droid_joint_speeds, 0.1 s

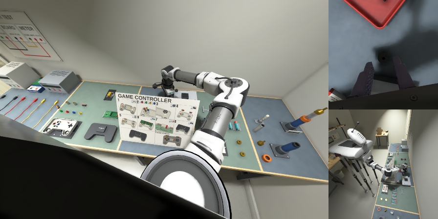R joints 22 95 -107 89 -84 73 -68, 761 199 51, 0 0 -100, 73 69 0, 36. Torso joints 675. Base. Head 21 54. Camera 239 26 658, 56 21 -80, 35 -94 0

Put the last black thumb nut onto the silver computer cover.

[-0.01, -0.06, -0.05, -0.03, -0.05, -0.05, 0.00, 0.67, -0.002, 0.000, 0.000, 0.00, 0.00, 0.00]
